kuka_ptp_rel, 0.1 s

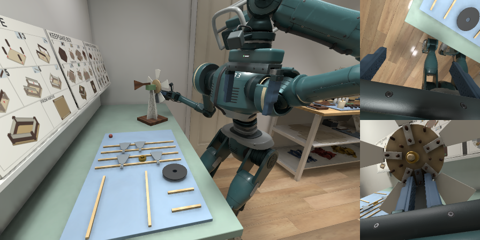R joints -32 19 75 100 141 -76 102, 223 -546 984, 91 31 28, 32 -95 1, 17. L joints 141 67 -107 115 -58 109 -129, 331 301 1115, 0 -1 -100, 0 -100 1, 110. Torso joints 334. Base. Camera 665 569 1209, -46 -82 -34, -88 48 4

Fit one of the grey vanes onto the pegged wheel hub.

R: GRIP(25.4)
